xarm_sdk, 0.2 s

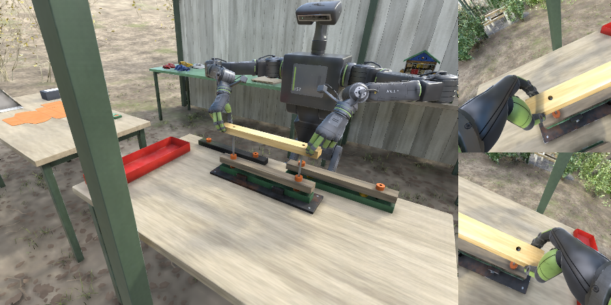R 511 -180 1003, -1 31 -95, 100 1 -1, 38, tips 16 19 124, 25 72 126, 9 72 125, -10 43 56, -22 42 51. L 510 196 1008, 0 -31 -95, -100 0 0, 38, tips 16 -18 125, 23 -71 125, 9 -71 125, -10 -43 56, -22 -42 51. Base. Camera 1325 435 1399, -72 -53 -45, -59 81 0
right.set_servo_cartesian([511.1, -180.3, 1003.4, -179.3, -17.9, 90.3])
right.set_gripper_position(336)
right.move_thumb(16.4, 18.8, 124.4)
right.move_index(24.7, 71.7, 125.6)
right.move_middle(9.0, 71.7, 124.9)
right.move_ring(-10.4, 42.9, 56.0)
right.move_little(-22.0, 41.8, 50.6)
left.set_servo_cartesian([509.6, 196.4, 1007.7, 179.9, -17.9, -89.7])
left.set_gripper_position(335)
left.move_thumb(16.1, -18.1, 124.6)
left.move_index(23.3, -71.0, 125.2)
left.move_middle(9.4, -70.9, 125.1)
left.move_ring(-10.2, -42.7, 55.8)
left.move_little(-21.9, -42.0, 50.5)
base.move(0.0, 0.0, 0.0)

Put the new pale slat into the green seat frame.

right.set_servo_cartesian([511.4, -178.1, 979.3, -179.3, -18.1, 89.9])
right.set_gripper_position(206)
right.move_thumb(27.4, 74.8, 94.3)
right.move_index(20.7, 42.6, 115.4)
right.move_middle(4.8, 41.5, 110.7)
right.move_ring(-10.6, 43.1, 56.0)
right.move_little(-21.6, 41.9, 50.4)
left.set_servo_cartesian([509.4, 194.6, 983.6, 179.8, -18.1, -89.4])
left.set_gripper_position(203)
left.move_thumb(28.0, -75.3, 93.4)
left.move_index(20.2, -41.2, 114.1)
left.move_middle(4.6, -40.7, 109.9)
left.move_ring(-10.6, -42.2, 55.6)
left.move_little(-21.4, -41.9, 50.4)
base.move(0.1, 0.0, 0.0)
